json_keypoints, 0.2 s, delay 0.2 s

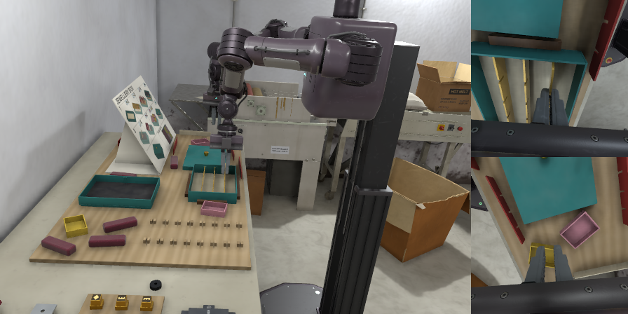R 415 -362 124, 0 0 -100, 98 -20 0, 12. L 374 -37 55, 0 27 -96, -100 0 0, 2. Base. Camera 390 1134 592, -4 -92 -38, -100 2 6
{"right": {"points": [415.5, -362.8, 244.5, 399.5, -359.2, 124.5, 430.8, -365.7, 124.4]}, "left": {"points": [373.6, -70.1, 170.9, 362.8, -37.2, 55.5, 384.6, -37.2, 55.5]}, "base": [0.0, 0.0, 0.000]}

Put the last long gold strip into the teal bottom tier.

{"right": {"points": [415.6, -362.7, 244.5, 399.6, -359.1, 124.5, 431.0, -365.5, 124.4]}, "left": {"points": [373.3, -69.7, 160.2, 363.4, -37.8, 44.5, 383.4, -37.8, 44.5]}, "base": [0.0, 0.1, 0.000]}
